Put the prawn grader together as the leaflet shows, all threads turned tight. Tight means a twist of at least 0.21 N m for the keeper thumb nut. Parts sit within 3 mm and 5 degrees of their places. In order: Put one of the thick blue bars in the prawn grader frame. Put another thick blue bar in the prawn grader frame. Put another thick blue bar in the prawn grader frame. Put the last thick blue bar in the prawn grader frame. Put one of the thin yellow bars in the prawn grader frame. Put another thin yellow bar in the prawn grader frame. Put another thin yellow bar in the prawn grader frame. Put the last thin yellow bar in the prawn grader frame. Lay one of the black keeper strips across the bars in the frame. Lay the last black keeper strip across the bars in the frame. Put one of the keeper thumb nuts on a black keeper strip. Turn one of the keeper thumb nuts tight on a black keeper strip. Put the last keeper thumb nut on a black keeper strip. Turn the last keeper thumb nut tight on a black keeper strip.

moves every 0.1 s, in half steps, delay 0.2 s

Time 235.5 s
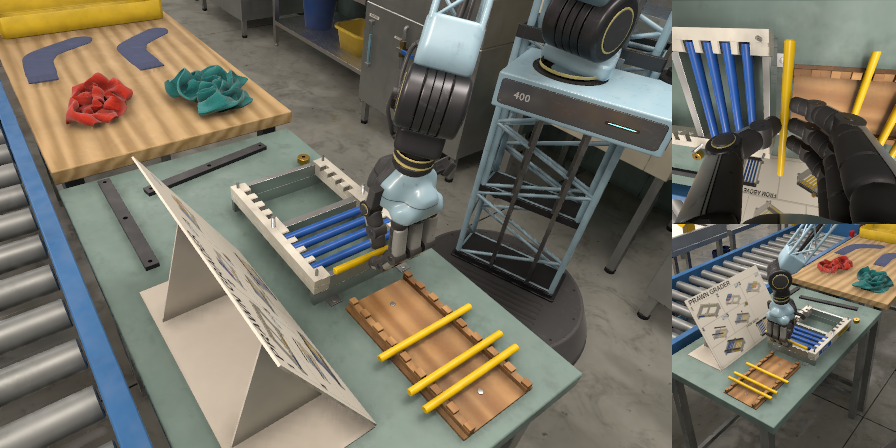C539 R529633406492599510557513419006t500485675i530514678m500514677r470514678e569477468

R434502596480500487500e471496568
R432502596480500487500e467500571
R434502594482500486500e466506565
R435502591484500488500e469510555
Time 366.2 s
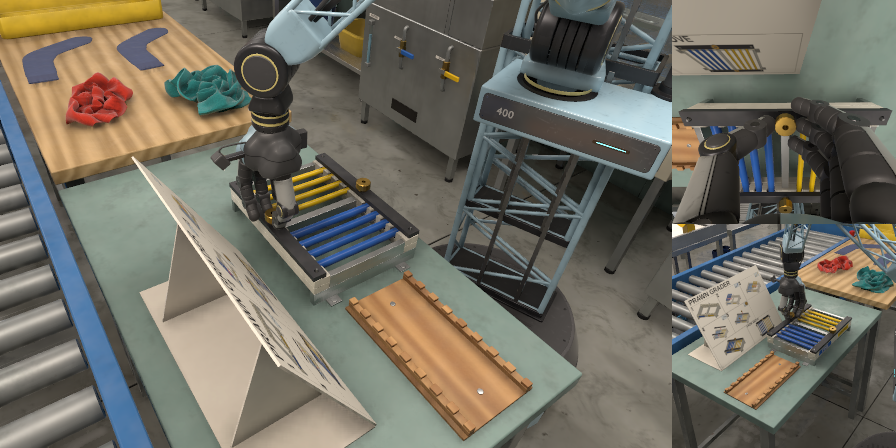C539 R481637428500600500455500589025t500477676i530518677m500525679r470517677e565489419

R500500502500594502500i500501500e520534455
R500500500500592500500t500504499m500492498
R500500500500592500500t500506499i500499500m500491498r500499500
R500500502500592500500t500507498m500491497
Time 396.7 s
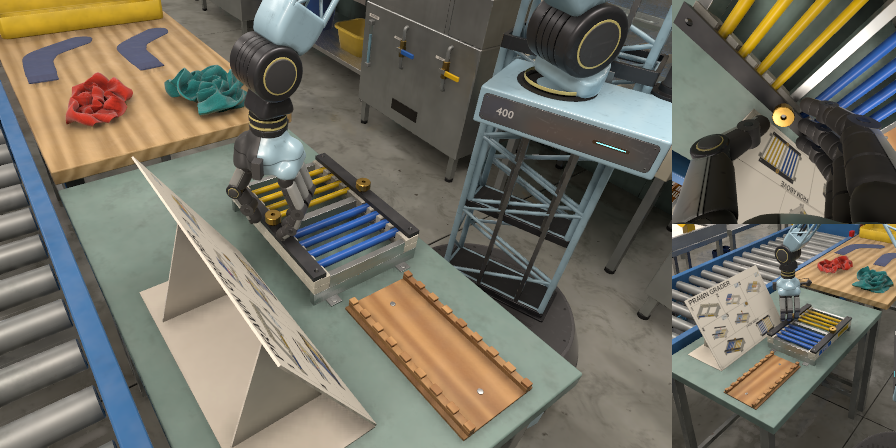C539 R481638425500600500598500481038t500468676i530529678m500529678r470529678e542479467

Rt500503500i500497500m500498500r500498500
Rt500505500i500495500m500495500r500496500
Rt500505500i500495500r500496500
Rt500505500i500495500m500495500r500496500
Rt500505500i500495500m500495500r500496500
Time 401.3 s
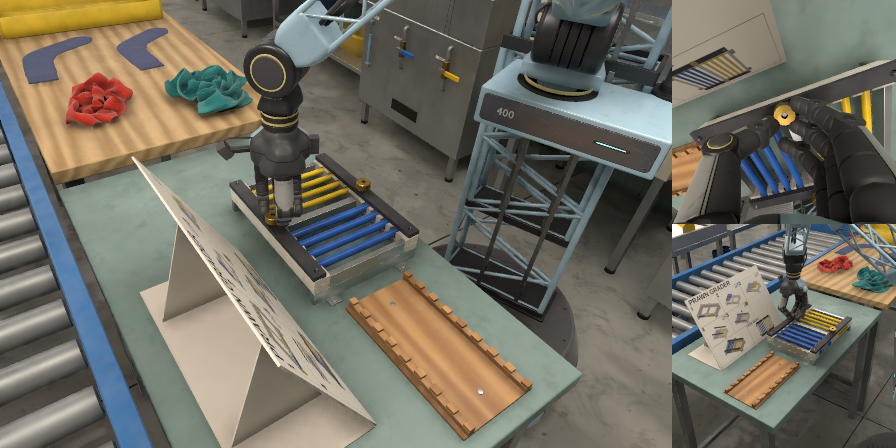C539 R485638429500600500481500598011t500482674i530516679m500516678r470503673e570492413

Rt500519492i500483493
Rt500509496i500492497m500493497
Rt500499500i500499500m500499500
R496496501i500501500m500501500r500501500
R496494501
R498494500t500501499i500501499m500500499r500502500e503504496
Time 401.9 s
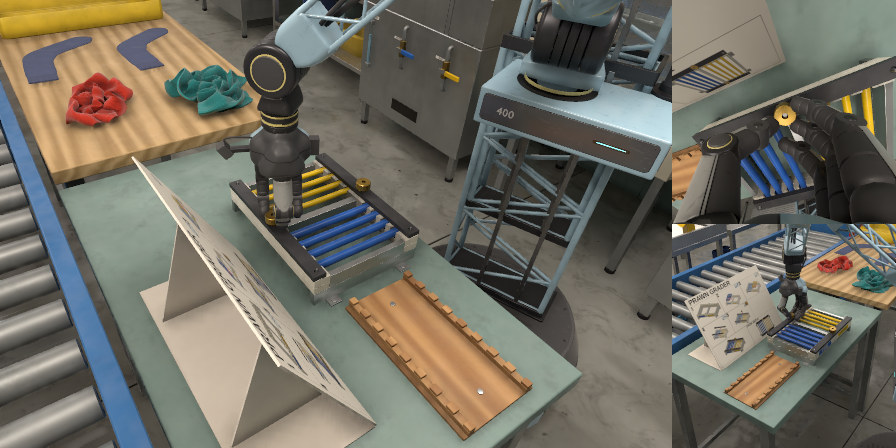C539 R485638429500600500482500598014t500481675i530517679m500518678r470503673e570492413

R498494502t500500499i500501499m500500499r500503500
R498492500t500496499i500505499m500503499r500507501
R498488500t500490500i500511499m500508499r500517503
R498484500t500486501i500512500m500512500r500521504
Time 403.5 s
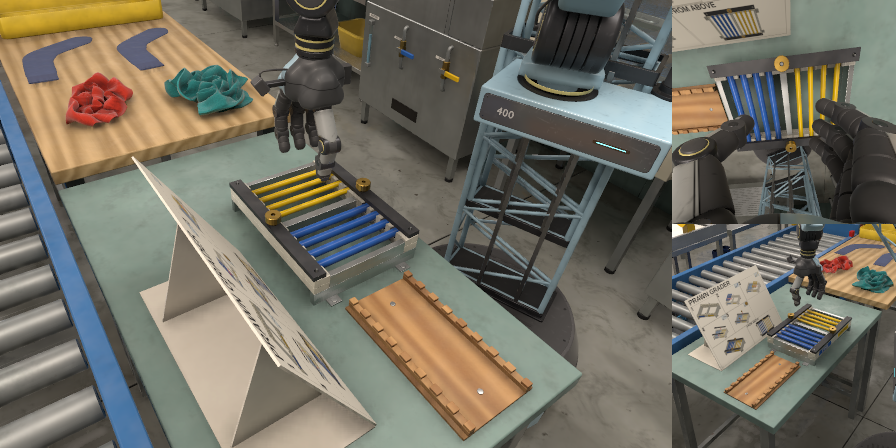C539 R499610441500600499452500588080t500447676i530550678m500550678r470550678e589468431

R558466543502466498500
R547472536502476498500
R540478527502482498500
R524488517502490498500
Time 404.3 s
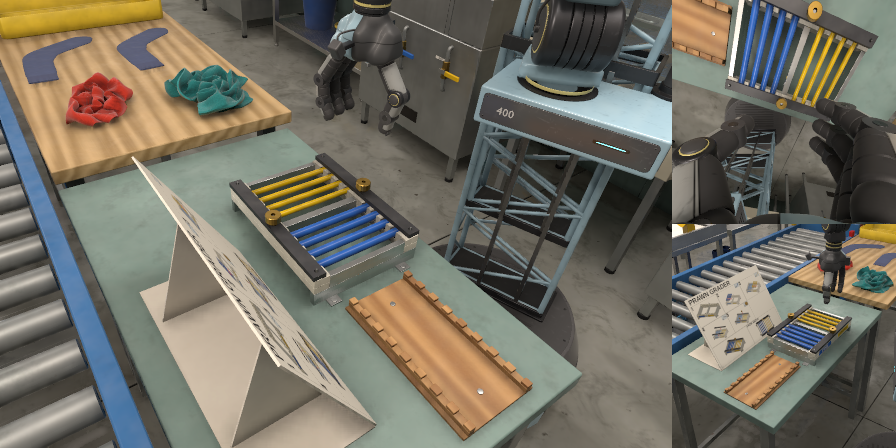C539 R519599455500600500422500562080t500447676i530550678m500550678r470550678e605452460

hold
hold
hold
hold
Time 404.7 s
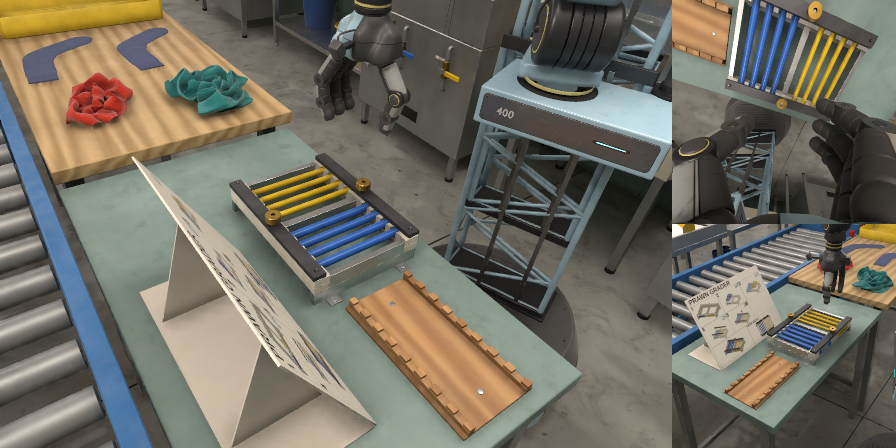C539 R519599455500600500422500562080t500447676i530550678m500550678r470550678e605452460

hold
hold
hold
hold
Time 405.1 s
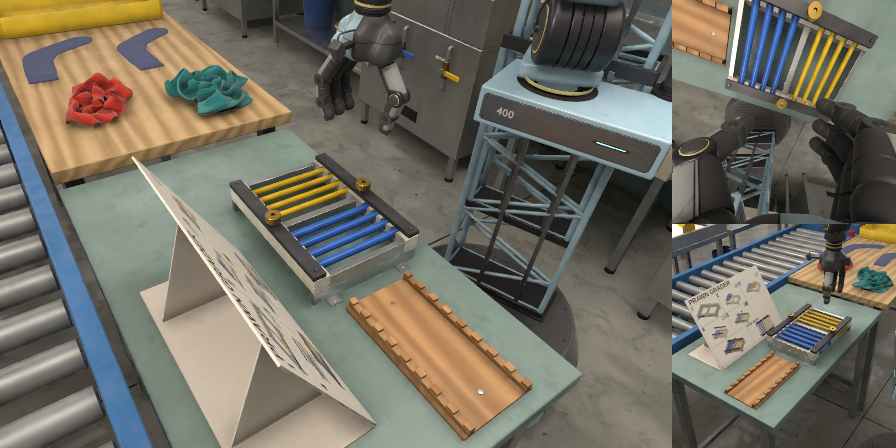C539 R519599455500600500422500562080t500447676i530550678m500550678r470550678e605452460

hold
hold
hold
hold
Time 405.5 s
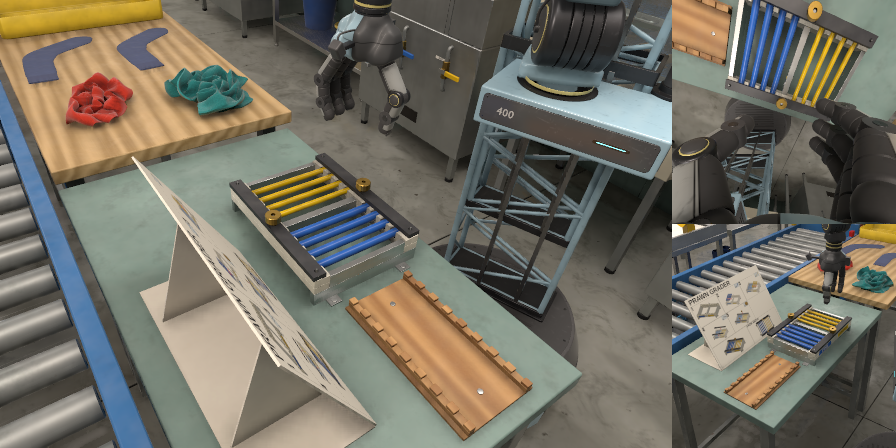C539 R519599455500600500422500562080t500447676i530550678m500550678r470550678e605452460

done
